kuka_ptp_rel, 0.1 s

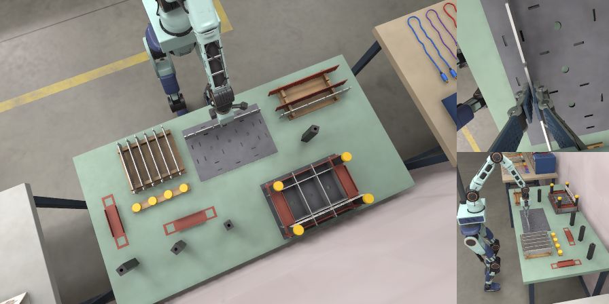R joints -5 35 -2 116 3 29 -89, 463 23 891, 0 0 -100, 100 -1 0, 3. Torso joints 409. Base. Camera 824 -124 2031, -20 10 -98, 38 92 2

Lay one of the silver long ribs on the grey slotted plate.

PTP_REL {A1 -0.06, A2 0.21, A3 0.02, A4 -0.06, A5 0.01, A6 -0.14, A7 0.07}
GRIP(0.0)
